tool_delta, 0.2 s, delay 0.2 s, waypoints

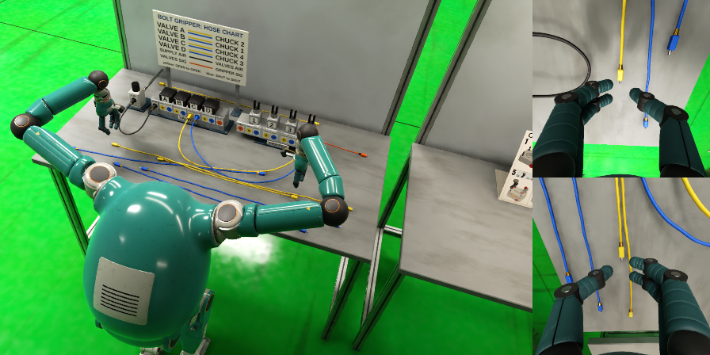R 220 1190 1116, -1 100 -1, 29 1 96, 22, tips 0 -20 145, 12 19 147, -12 19 146. L -538 1195 1352, 1 100 0, -29 1 -96, 23, tips 0 20 145, 12 -19 147, -12 -20 147. Base. Camera 1293, 6 73 69, 100 -8 0

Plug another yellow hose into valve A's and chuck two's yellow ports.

R500500518500500499501t500500500i500499499m500500500 L500500518500500501501t500501500i500500500m500500500 B500500500
